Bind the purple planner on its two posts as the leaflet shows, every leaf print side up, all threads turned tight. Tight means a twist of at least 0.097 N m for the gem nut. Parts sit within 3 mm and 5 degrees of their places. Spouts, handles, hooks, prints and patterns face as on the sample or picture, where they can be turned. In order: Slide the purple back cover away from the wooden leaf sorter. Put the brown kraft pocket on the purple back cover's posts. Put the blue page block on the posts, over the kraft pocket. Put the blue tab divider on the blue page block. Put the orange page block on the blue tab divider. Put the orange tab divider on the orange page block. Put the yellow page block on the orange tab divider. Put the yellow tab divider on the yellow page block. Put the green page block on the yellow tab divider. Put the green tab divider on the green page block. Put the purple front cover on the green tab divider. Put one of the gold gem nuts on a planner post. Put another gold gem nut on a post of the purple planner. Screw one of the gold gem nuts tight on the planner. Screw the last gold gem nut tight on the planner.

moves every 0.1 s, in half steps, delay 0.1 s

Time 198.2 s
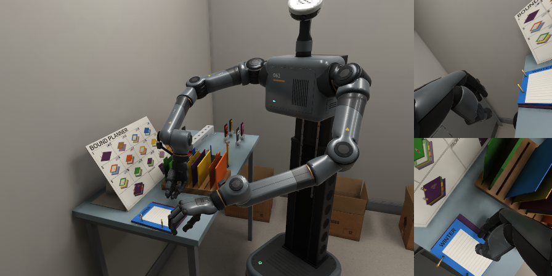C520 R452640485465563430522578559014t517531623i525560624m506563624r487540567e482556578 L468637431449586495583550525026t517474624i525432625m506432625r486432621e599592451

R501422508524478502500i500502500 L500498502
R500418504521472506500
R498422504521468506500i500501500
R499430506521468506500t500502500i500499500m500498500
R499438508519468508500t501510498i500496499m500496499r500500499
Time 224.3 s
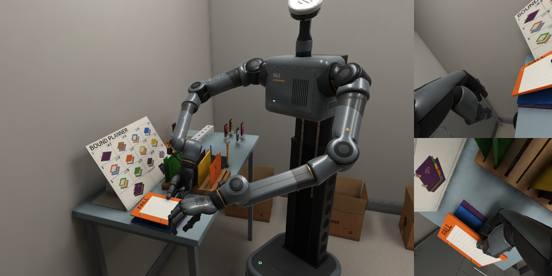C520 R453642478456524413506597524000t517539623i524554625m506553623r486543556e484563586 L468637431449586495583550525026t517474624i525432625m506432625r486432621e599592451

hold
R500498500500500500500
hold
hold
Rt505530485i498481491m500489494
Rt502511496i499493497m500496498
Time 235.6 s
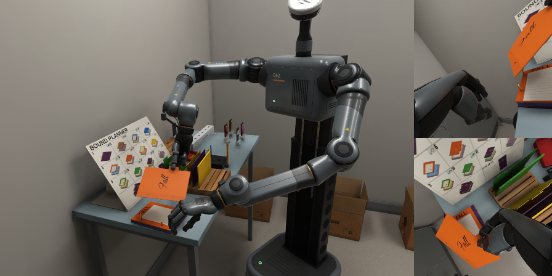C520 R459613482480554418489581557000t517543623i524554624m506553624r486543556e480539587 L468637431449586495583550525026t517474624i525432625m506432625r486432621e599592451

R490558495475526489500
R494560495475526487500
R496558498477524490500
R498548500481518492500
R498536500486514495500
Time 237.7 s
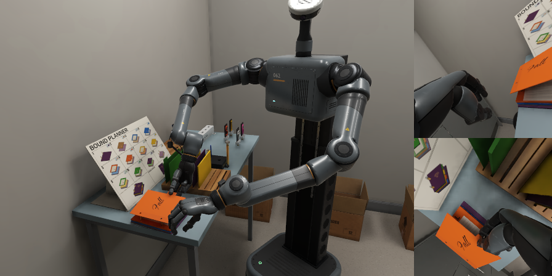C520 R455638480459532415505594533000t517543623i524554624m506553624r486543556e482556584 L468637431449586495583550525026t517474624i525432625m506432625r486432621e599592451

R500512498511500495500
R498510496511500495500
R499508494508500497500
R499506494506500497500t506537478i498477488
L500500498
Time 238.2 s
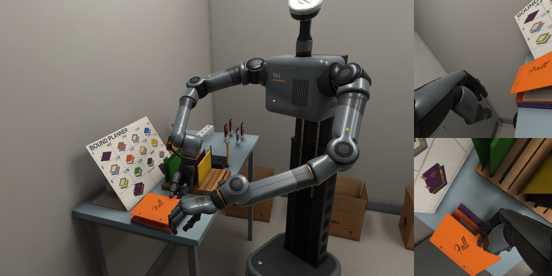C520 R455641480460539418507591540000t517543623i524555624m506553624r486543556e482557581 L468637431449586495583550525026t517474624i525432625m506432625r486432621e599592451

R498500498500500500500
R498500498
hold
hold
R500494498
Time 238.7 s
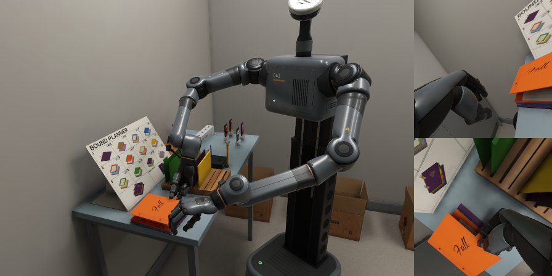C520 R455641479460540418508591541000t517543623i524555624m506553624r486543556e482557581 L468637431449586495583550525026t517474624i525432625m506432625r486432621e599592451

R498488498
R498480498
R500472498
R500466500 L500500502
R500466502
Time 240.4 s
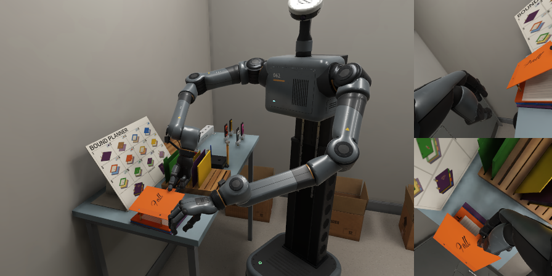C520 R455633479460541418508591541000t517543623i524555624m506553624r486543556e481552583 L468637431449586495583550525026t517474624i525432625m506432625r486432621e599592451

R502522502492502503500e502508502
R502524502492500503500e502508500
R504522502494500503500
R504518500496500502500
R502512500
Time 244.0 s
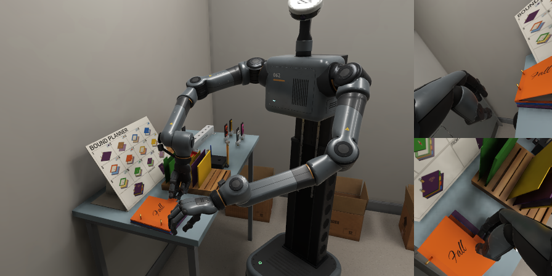C520 R456642481469571437522570568014t517532623i525563625m506562624r487540566e483555570 L468637431449586495583550525026t517474624i525432625m506432625r486432621e599592451

R508458517528510485500i500498500
R507442513520518484500
R507434509514526483500
R507434509508530483500
R509440511506532482500t500501500m500499500
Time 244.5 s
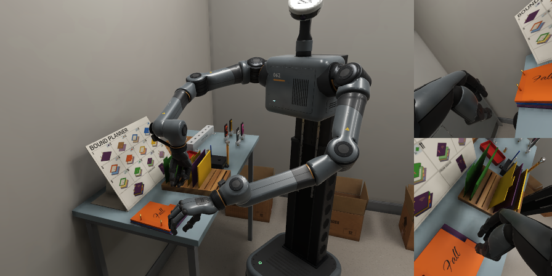C520 R459629486474586457543551574013t517532623i525562625m506562624r487540567e483550565 L468637431449586495583550525026t517474624i525432625m506432625r486432621e599592451

R512444517506534482500t500507498i500496499m500496499r500500499
R516450522508536483500t500501500i500499500m500499500r500501500
R519458528508534485500t501507498i500496499m500497499r500500499
R525464533506534484500t500497501i500501500m500501500r500500501
R526470539506534482500t500501500i500499500m500498500r500499500
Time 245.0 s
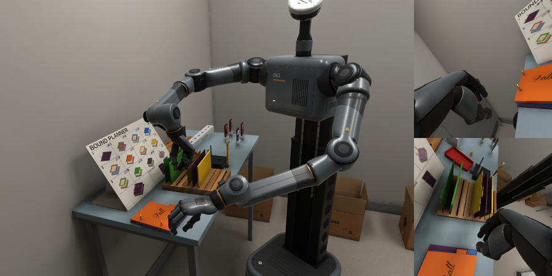C520 R463615492476592470572538558005t517537622i525559624m506559624r487540566e482546568 L468637431449586495583550525026t517474624i525432625m506432625r486432621e599592451

R528474543506534482500t499496502i500502501m500501501r500500501
R531478547506534482500m500501501
R533484550506534482500
R535488552508534483500m500501500
R537492554508534483500
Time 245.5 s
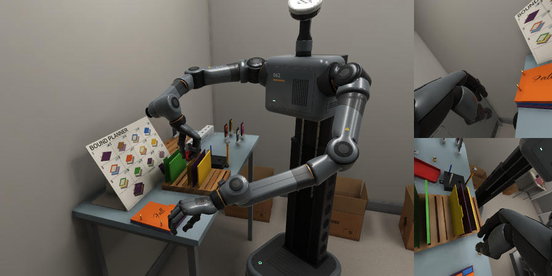C520 R472609505483597481592522533010t517533624i525560625m506560625r487540567e480545582 L468637431449586495583550525026t517474624i525432625m506432625r486432621e599592451

R535496554506534482500
R533502552506534482500
R533506550506534482500e509494555
R532508545506532482500
R528512541506534482500
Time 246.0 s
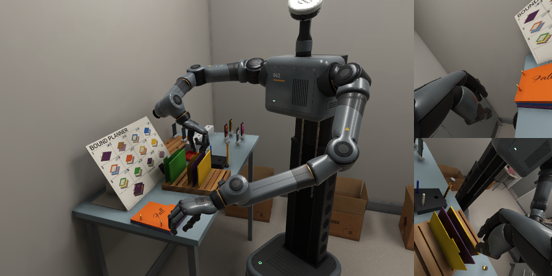C520 R482609519494599490600506502011t517533624i525560625m506560625r487540567e482544598 L468637431449586495583550525026t517474624i525432625m506432625r486432621e599592451

R521516534506534482500
R516518526506532482500
R510518517506528484500
R507518511505522488500
R503514506503514494500
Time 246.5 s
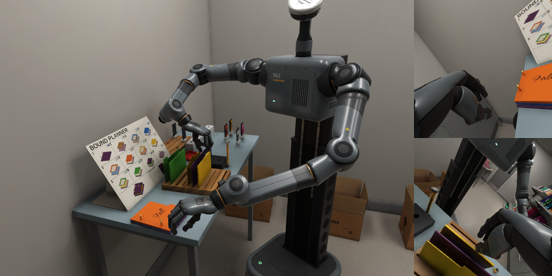C520 R487614527507600496596492474011t517533624i525560625m506560625r487540567e485545609 L468637431449586495583550525026t517474624i525432625m506432625r486432621e599592451

R502510502500506498500
R502508500
hold
R500502500
hold
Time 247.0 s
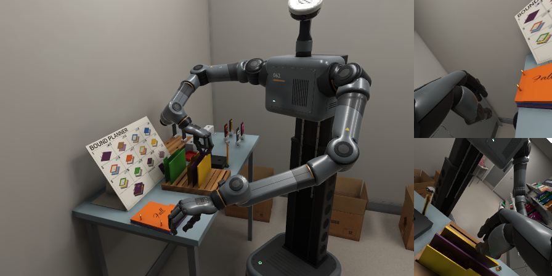C520 R487616527509600496595490469011t517533624i525560625m506560625r487540567e486546610 L468637431449586495583550525026t517474624i525432625m506432625r486432621e599592451

hold
R500506502500500498500
R498512504
R495520506
R495526506502500500500
R498530504
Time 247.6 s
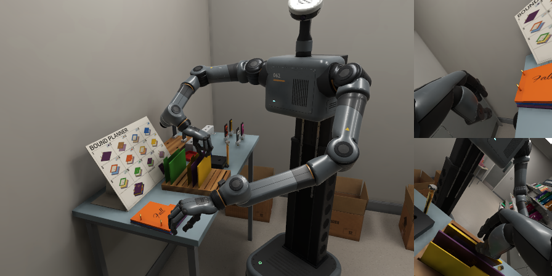C520 R487619528510599496595490469011t517533624i525560625m506560625r487540567e486547610 L468637431449586495583550525026t517474624i525432625m506432625r486432621e599592451

R500528500t500505500i500497500m500497500
R500524500t500507500i499495500m500495500
R500518500t500507500i499494500m500495500
R500510500t500506500i499494500m500495500
Rt501509497i500495498m500496498r500500499
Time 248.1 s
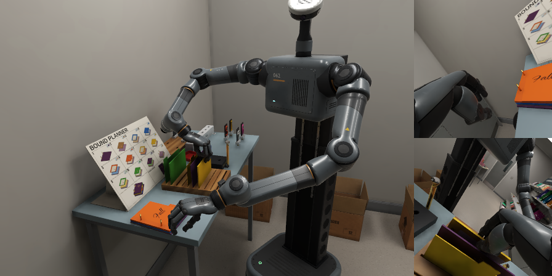C520 R487626528510599497595490469002t516538625i524556625m506557625r487540567e486550608 L468637431449586495583550525026t517474624i525432625m506432625r486432621e599592451

Rt504525489i499488495m500489494r500500497
Rt506539478i499481490m500483489
Rt507541475i498479489m500481488r500500497
Rt507541475i498477488m500480488r500500497
Rt508540476i498477489r500500497
R502494500r500500497
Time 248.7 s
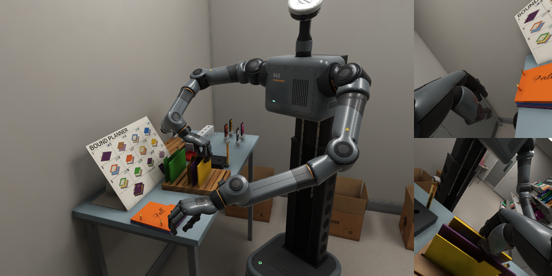C520 R486626528510599497595490469000t516541623i524556625m506556624r487540563e486550608 L468637431449586495583550525026t517474624i525432625m506432625r486432621e599592451

R500486500r500500497
R500472500
R500460498r500501497
R499448492
R494440483
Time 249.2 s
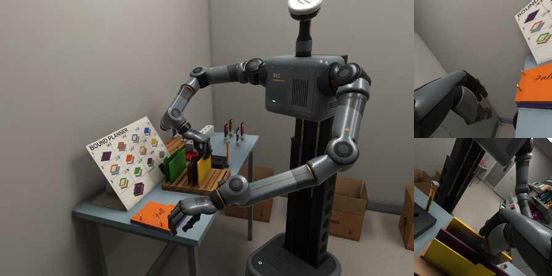C520 R487621528510599497595490469000t516541623i524555625m506556624r487541559e486548609 L468637431449586495583550525026t517474624i525432625m506432625r486432621e599592451

R488436463r500501499
R481434444
R479434428
R476434419
R476436419
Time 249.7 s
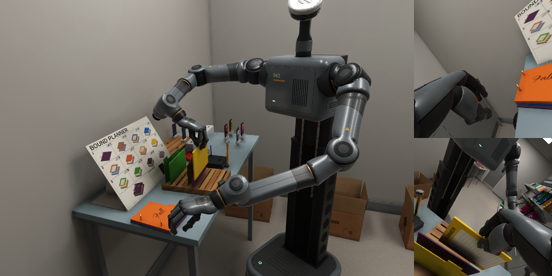C520 R483604517510599497595490469000t516541623i524556625m506556624r487542557e483545601 L468637431449586495583550525026t517474624i525432625m506432625r486432621e599592451

R475438423500498502500 L502500500
R476446435497496508500
R477460447495492512500
R477476464492486519500 L500498502
R476488476489480525500
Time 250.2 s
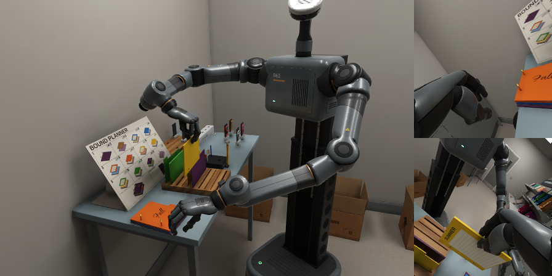C520 R476590499507600496596492472000t516541623i524556625m506556624r487542557e480543582 L468637431449586495583550525026t517474624i525432625m506432625r486432621e600592451

R478498484487478527500
R479502486487478527500
R481506486487478527500
R481508484487476527500
R481514486487476527500
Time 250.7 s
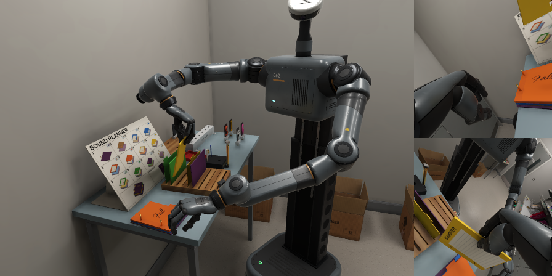C520 R469589493486598485599512490000t516541623i524556625m506556624r487542557e480539578 L468637431449586495583550525026t517474624i525432625m506432625r486432621e599592451

R479516486487478529500e499490506
R481518488487478527500e499492508
R483520490487478527500e499496510
R483526490489478527500e499502510 L502500498
R483528488487476529500e499504510
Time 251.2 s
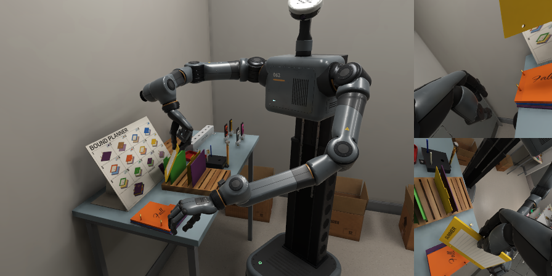C520 R463594488465588468591539509000t516541623i524556625m506556624r487542557e480538579 L468637431449586495583550525026t517474624i525432625m506432625r486432621e599592452

R483532488487476527500e499506514
R483532490487478527500e501504512
R485536490487478527500
R485538492487478527500t509540476i498476488r500501500 L500498502
R484542494487478527500
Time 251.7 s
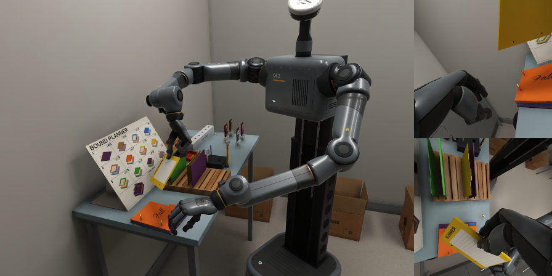C520 R457602484453573450575563522000t516541623i524556625m506556624r487542557e480539582 L468637431449586495583550525026t517474624i525432625m506432625r486432621e599592451

R486544495487478527500
R488546495487478529500
R488550495487478529500
R489552493487476527500
R488554495489476527500
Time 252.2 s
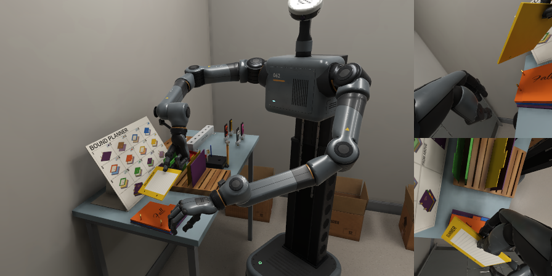C520 R453614481449553433550582527000t516541623i524556625m506555624r486543557e480544585 L468637431449586495583550525026t517474624i525432625m506432625r486432621e599592451

R490558497489478527500
R490558497487478527500
R492558497487478527500
R494556499488480523500
R496544500490486517500
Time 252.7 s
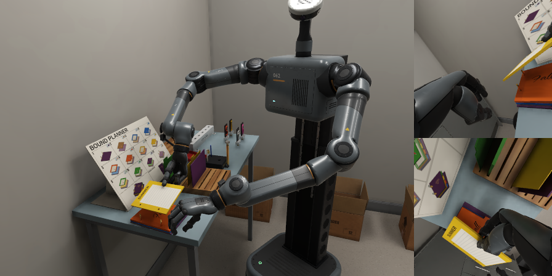C520 R450629479454533417522594526000t516541624i524555625m506555624r486543557e481552587 L468637431449586495583550525026t517474624i525432625m506432625r486432621e599592451

R498530502495492512500
R500518502497496506500
R500510500
R500506500
R500504502
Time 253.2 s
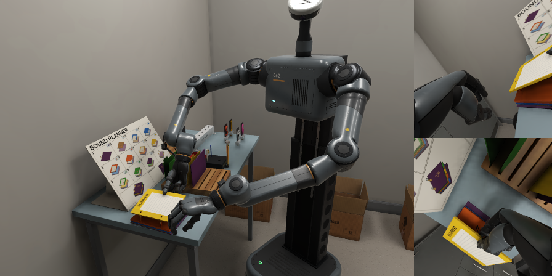C520 R450637479458525413511597522000t516541624i524555625m506555624r486543557e482556586 L468637431449586495583550525026t517474624i525432625m506432625r486432621e599592451

R500504502
hold
R502500500
hold
hold
R500500500500500502500
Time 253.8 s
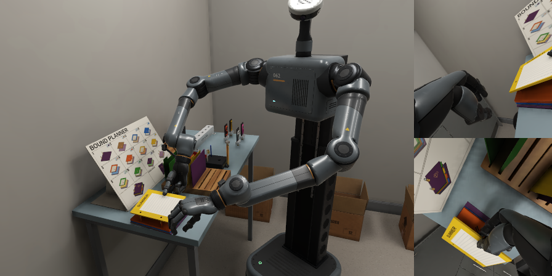C520 R450638479458525413511597522000t516540624i524555625m506555624r486543557e482557586 L468637431449586495583550525026t517474624i525432625m506432625r486432621e599592451

R500500498498500504500
R500502498497502506500
R500502498497502506500
R500502498
R500502500
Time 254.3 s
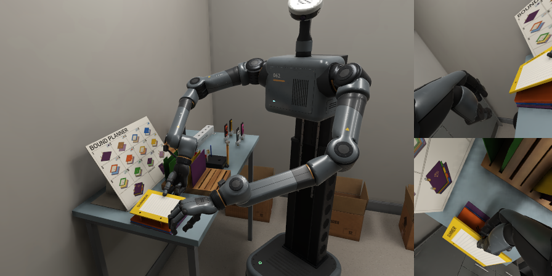C520 R449638479457522413508597521000t516540624i524555625m506555624r486543557e483558586 L468637431449586495583550525026t517474624i525432625m506432625r486432621e599592451

R500506500
R500510500
R500514500
R500514500e501502492
R500512500502500498500
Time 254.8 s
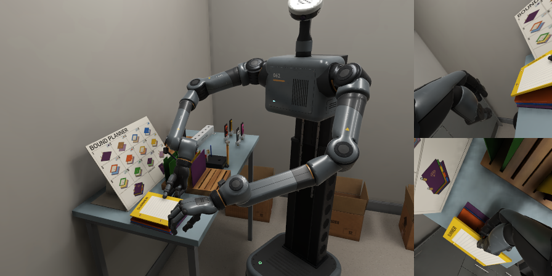C520 R449641479457522413508597521000t516540624i524555625m506555624r486543557e483559585 L468637431449586495583550525026t517474624i525432625m506432625r486432621e599592451

R500510500504500498500
hold
R500502500
hold
hold
hold
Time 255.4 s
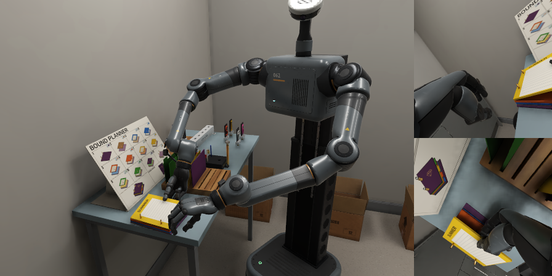C520 R449643479457524413509597523000t516540624i524555625m506555624r486543557e483560583 L468637431449586495583550525026t517474624i525432625m506432625r486432621e599592451

Rt504522491i499487495m500490495
Rt500501500i500499500m500499500
Rt500499500i500501500m500501500
Rt500499500i500502500m500502500
Rt500499499i500502499m500502499
Rt500499499i500503500m500503500
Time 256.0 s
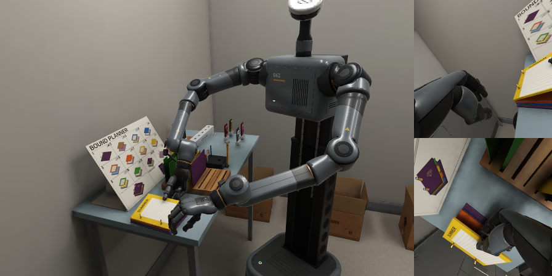C520 R449643479457524413509597523003t516537624i524557625m506556624r486543557e483560583 L468637431449586495583550525026t517474624i525432625m506432625r486432621e599592451

Rt500493499i501507500m500509500r500499504
Rt501493500i500505500m500511501r500498506
Rt501495500m500512501r500498507
Rm500511502r500499506
Rm500511502r500499504
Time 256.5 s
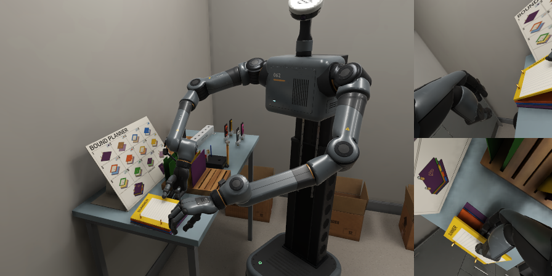C520 R449642478457524413508597522015t517531624i525563625m506560623r487541562e483559583 L468637431449586495583550525026t517474624i525432625m506432625r486432621e599592451

Rm500511502
Rm500511502
R502510504502500498500m500512503
R502510504508500497500i500499500
R500508504517500494500
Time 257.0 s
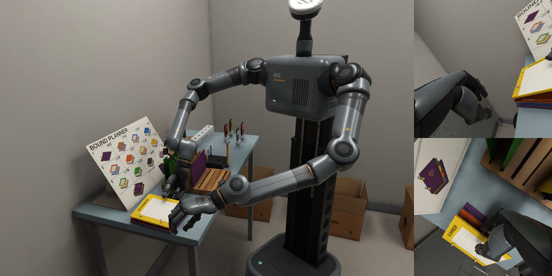C520 R449642478457525413509597523017t517531623i525564625m506564623r487540566e483559583 L468637431449586495583550525026t517474624i525432625m506432625r486432621e599592451

R501508508525500488500m500509502
R505506513532500485500r500500501
R508500517536500485500i500498499m500508502
R510492521536500485500
R510476521533496487500i500498499m500502501
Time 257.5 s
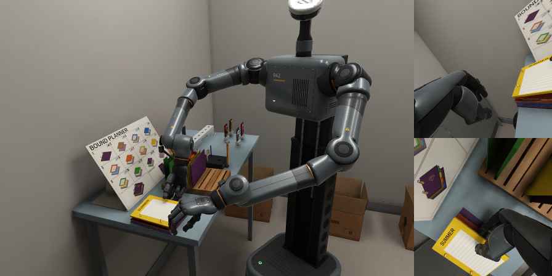C520 R450643481461549422519587545019t517531623i525563625m506569625r487540567e482556578 L468637431449586495583550525026t517474624i525432625m506432625r486432621e599592451

R508456519533490491500i500499500m500492499
R507440515530484497500i500500501m500490498
R503432508526476503500
R501432506521470506500i500501500m500496499
R503436510521468508500
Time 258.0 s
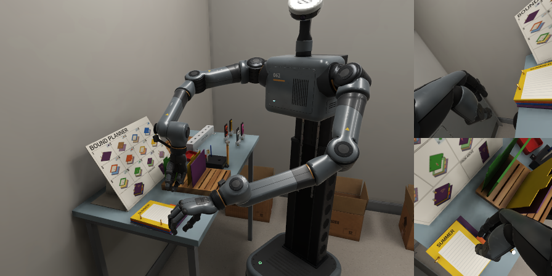C520 R453632486472571435517570569016t517530623i525562625m506564625r487540567e481547575 L468637431449586495583550525026t517474624i525432625m506432625r486432621e599592451

R505442515521470508500t500504500i500497500m500495500
R506446517521470508500
R510450521521468508500t500501500i500499500m500499500
R514458525521468508500t501508498i500496499m500497499r500500499
R513462529521470508500t500501500i500499500m500499500
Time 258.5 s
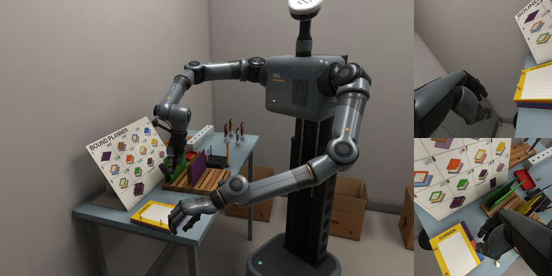C520 R455617490484581444489555583010t517533623i525560625m506559624r487540567e480537576 L468637431449586495583550525026t517474624i525432625m506432625r486432621e599592451

R515466532521470508500t500504499i500497499m500498499
R519472536521468508500t501509497i500494498m500495498r500500497
R520478540521468508500t499499500i500501500m500501500r500500501
R520480542521468508500t499496501m500502501r500500501
R522484542521468508500t499494502
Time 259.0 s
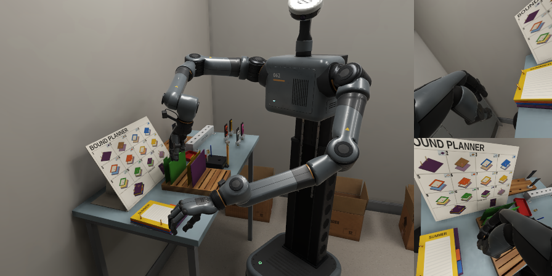C520 R460609500492590457460536584000t518541621i524555623m506556623r487540565e481529580 L468637431449586495583550525026t517474624i525432625m506432625r486432621e599592451

R524488545521470508500
R524492545521470508500e506472521
R524494545521468508500e506476519
R524498543521468508500
R522502540521470508500
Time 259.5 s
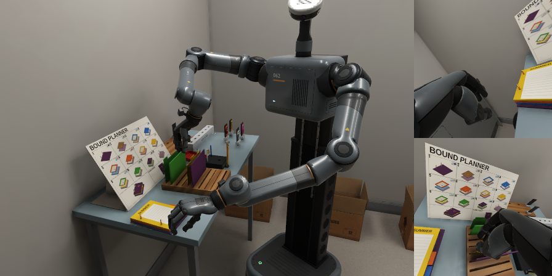C520 R466606512495596474434516573007t517535623i525559624m506559624r487540566e482523587 L468637431449586495583550525026t517474624i525432625m506432625r486432621e599592451

R522506540521470508500
R521510536521470508500
R517512532521468508500
R514512525519468508500
R512516519519470508500
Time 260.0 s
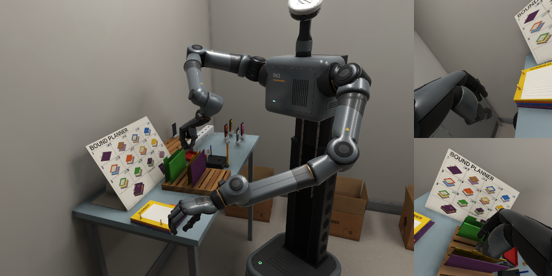C520 R472608523492599492415498552007t517535623i525559624m506559624r487540566e483521590 L468637431449586495583550525026t517474624i525432625m506432625r486432621e599592451

R511518513517474508500
R505516507514480505500
R504512502510488503500
R502510500
R500508500500498500500
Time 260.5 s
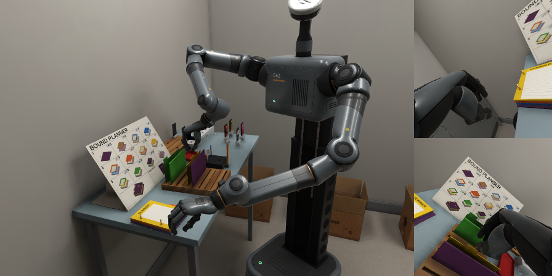C520 R474612527487599504406486532007t517535623i525559624m506559624r487540566e483521588 L468637431449586495583550525026t517474624i525432625m506432625r486432621e599592451

R500506500
R500502502500500500500
hold
hold
hold
R505502509
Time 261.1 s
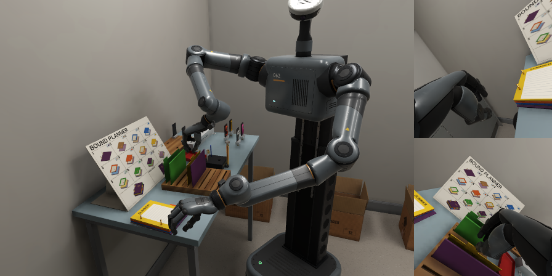C520 R474613527487599504406486531007t517535623i525559624m506559624r487540566e482521588 L468637431449586495583550525026t517474624i525432625m506432625r486432621e599592451

R508502517
R513504527
R515506534500500502500
R513508529
R510510519
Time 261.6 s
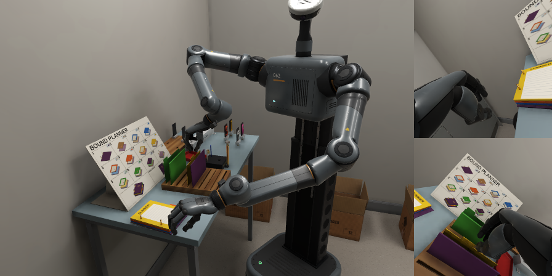C520 R476614532486599504406486531007t517535623i525559624m506559624r487540566e483521592 L468637431449586495583550525026t517474624i525432625m506432625r486432621e599592451

R505508509
R502506502
R500504500
hold
hold
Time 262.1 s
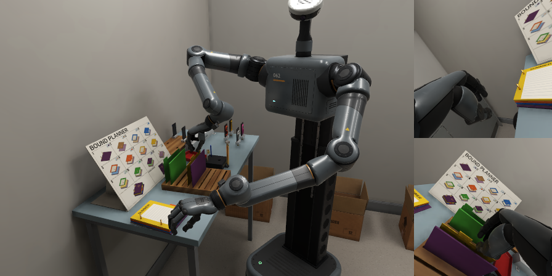C520 R477616535486599504406485531007t517535623i525559624m506559624r487540566e483522593 L468637431449586495583550525026t517474624i525432625m506432625r486432621e599592451

R500500500
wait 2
R500506500
R500512502498500500500
R500520502
R500522500
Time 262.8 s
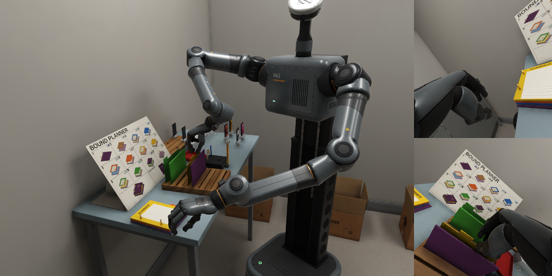C520 R477618535486599503406486531007t517535623i525559624m506559624r487540566e483523592 L468637431449586495583550525026t517474624i525432625m506432625r486432621e599592451

R500522500
R502518500
R502516500
R502516500t500502500i500498500m500498500
R500516500t500504500i500496500m500496500
